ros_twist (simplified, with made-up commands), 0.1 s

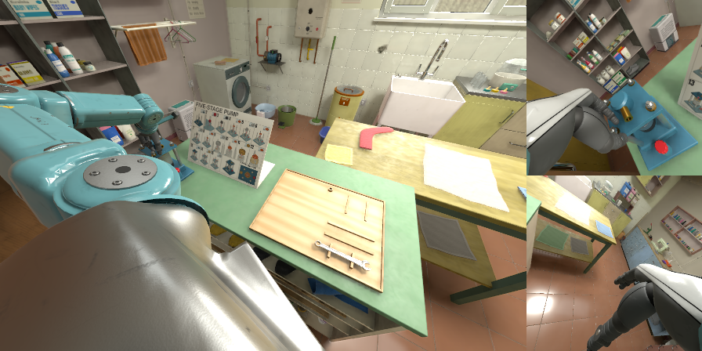R 371 -450 1142, 0 0 -100, 97 -24 0, 96, tips 15 -12 123, 21 106 124, 4 106 125. L 92 779 1035, 0 0 -100, 41 -91 0, 10, tips 16 -29 124, 15 -66 126, 7 -44 74. Base. Head 53 45. Camera 90 65 1457, 43 57 -70, 80 -60 0

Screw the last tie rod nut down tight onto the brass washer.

right_twist: {linear: {x: 0.000, y: 0.000, z: 0.000}, angular: {x: 0.00, y: 0.00, z: 0.00}}
right_gripper: {position: 0.096}
right_thumb: {thumb_x: 0.000, thumb_y: 0.000, thumb_z: 0.000}
right_index: {index_x: 0.000, index_y: 0.000, index_z: 0.000}
right_middle: {middle_x: 0.000, middle_y: 0.000, middle_z: 0.000}
left_twist: {linear: {x: -0.094, y: -0.017, z: 0.000}, angular: {x: 0.00, y: 0.00, z: 0.00}}
left_gripper: {position: 0.010}
left_thumb: {thumb_x: 0.000, thumb_y: 0.000, thumb_z: 0.000}
left_index: {index_x: 0.000, index_y: 0.000, index_z: 0.000}
left_middle: {middle_x: 0.000, middle_y: 0.000, middle_z: 0.000}
cmd_vel: {linear: {x: 0.000, y: 0.000}, angular: {z: 0.00}}
head: {pan: 0.00, tilt: 0.00}
